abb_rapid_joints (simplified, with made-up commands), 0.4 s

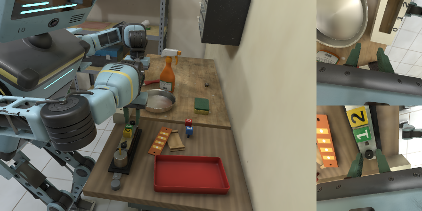R joints 129 10 -92 100 98 -89 -6, 435 25 68, 0 0 -100, -100 -9 0, 31. L joints 130 70 -85 133 102 -97 -21, 372 293 100, 0 -1 -100, -100 -9 0, 38. Torso joints 348. Base. Camera 655 -587 563, -16 82 -55, 97 22 4
T_ROB_R: MoveAbsJ [129.0,10.2,-91.8,100.2,97.8,-88.6,-5.5], v10, fine, tool0;
T_ROB_R: g_MoveTo 31.2;
T_ROB_L: MoveAbsJ [129.8,70.2,-84.5,133.4,101.6,-97.5,-20.8], v10, fine, tool0;
T_ROB_L: g_MoveTo 38.4;
Set_torso [348.1];
Set_base [0.0,0.0,0.0];

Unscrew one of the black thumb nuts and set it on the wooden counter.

T_ROB_R: MoveAbsJ [128.9,10.2,-91.8,100.2,97.6,-88.5,-5.5], v10, fine, tool0;
T_ROB_R: g_MoveTo 10.2;
